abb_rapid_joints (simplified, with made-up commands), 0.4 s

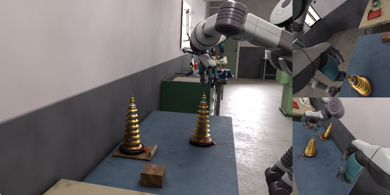R joints 150 74 -105 138 92 -64 35, 506 -195 470, 2 2 -100, 83 55 3, 13, tips 24 35 133, 26 81 136, 9 54 93. L joints 138 35 -114 114 123 -110 -154, 529 166 361, -3 3 -100, 68 -73 -4, 36, tips 21 -30 153, 33 -86 155, 9 -86 155. Torso joints 483. Base. Camera 464 1707 603, 26 -94 -21, -96 -26 1
T_ROB_R: MoveAbsJ [150.0,73.6,-104.6,138.1,91.8,-63.6,34.9], v10, fine, tool0;
T_ROB_R: g_MoveTo 12.5;
T_ROB_R: Set_thumb [23.8,34.9,133.1];
T_ROB_R: Set_index [25.9,81.2,135.6];
T_ROB_R: Set_middle [8.6,54.4,92.8];
T_ROB_L: MoveAbsJ [137.8,34.9,-113.9,114.0,122.5,-109.5,-153.8], v10, fine, tool0;
T_ROB_L: g_MoveTo 36.1;
T_ROB_L: Set_thumb [21.5,-29.6,153.4];
T_ROB_L: Set_index [33.3,-85.9,154.5];
T_ROB_L: Set_middle [9.2,-86.4,154.6];
Set_torso [482.9];
Set_base [0.0,0.0,0.0];

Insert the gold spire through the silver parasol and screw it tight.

T_ROB_R: MoveAbsJ [150.1,73.5,-104.6,138.1,91.9,-63.7,35.0], v10, fine, tool0;
T_ROB_R: g_MoveTo 13.0;
T_ROB_R: Set_thumb [23.8,34.8,133.1];
T_ROB_R: Set_index [25.9,81.2,135.5];
T_ROB_R: Set_middle [8.6,54.4,93.0];
T_ROB_L: MoveAbsJ [140.6,44.4,-118.0,114.8,133.0,-103.6,-135.3], v150, fine, tool0;
T_ROB_L: Set_thumb [21.7,-29.7,153.4];
T_ROB_L: Set_index [33.3,-85.9,154.6];
T_ROB_L: Set_middle [9.1,-86.9,154.8];
